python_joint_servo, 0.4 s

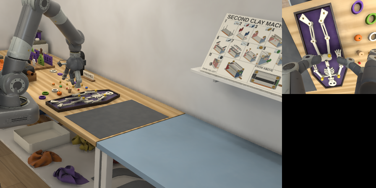R joints -7 14 25 118 -23 58 -66, 452 223 97, 1 0 -100, 5 100 0, 43, tips 0 -34 159, 30 123 158, 0 33 161, -30 125 157. Torso joints 646. Base. Camera -275 -1666 786, 50 80 -34, 86 -51 7
arm.servo_j([-0.124, 0.243, 0.439, 2.053, -0.405, 1.010, -1.147])
arm.gripper.move(0.043)
arm.move_thumb(0.000, -0.034, 0.159)
arm.move_index(0.030, 0.123, 0.158)
arm.move_middle(0.000, 0.033, 0.161)
arm.move_ring(-0.030, 0.125, 0.157)
torso.move(0.646)
base.move(0.000, 0.000, 0.000)

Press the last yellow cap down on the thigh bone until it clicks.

arm.servo_j([-0.134, -0.040, 0.493, 2.248, -0.270, 1.086, -1.195])
arm.gripper.move(0.049)
arm.move_thumb(0.000, -0.037, 0.159)
arm.move_index(0.030, 0.125, 0.157)
arm.move_middle(0.000, 0.035, 0.161)
